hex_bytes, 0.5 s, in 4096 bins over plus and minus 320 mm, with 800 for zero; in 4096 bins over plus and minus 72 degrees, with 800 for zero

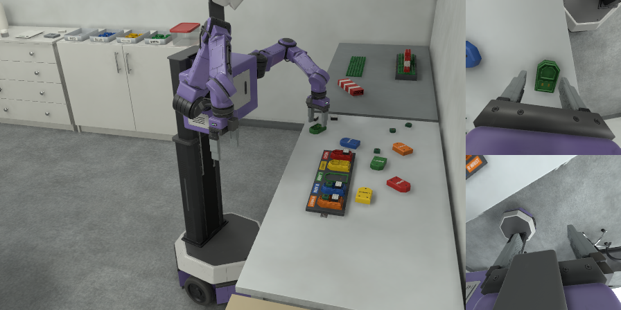R -59 708 1328, 0 100 0, -55 0 -84, 94. L 350 942 2000, 0 100 -1, -67 1 74, 66. Base. Camera 1778, -2 48 88, 100 5 0

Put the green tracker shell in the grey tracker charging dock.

8008008008008008000007F180E82C7FA8057F24CB800800800
